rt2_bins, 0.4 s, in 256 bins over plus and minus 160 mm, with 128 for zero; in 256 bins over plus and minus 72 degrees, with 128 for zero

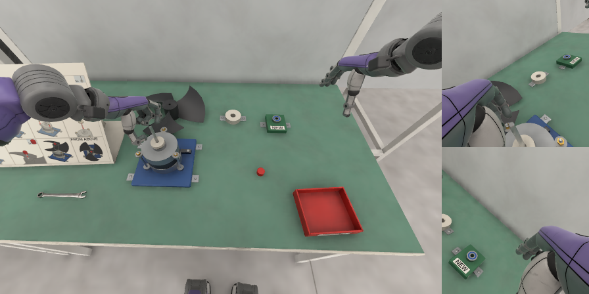R 528 -265 209, 0 0 -100, 97 23 0, 96, tips 15 -12 123, 21 106 124, 4 106 125, -13 107 122. L 416 208 154, -9 -26 -96, -96 30 0, 29, tips 16 -16 107, 16 -77 108, 6 -44 74, -10 -40 66. Base. Head 4 55. Camera 115 5 536, 57 4 -82, 8 -100 0

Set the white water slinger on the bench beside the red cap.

0 128 128 128 128 128 128 0 128 128 128 128 128 128 128 128 128 128 128 128 128 126 97 128 128 128 178 128 128 128 128 128 128 128 128 128 128 128 128 128 128 128 128 128
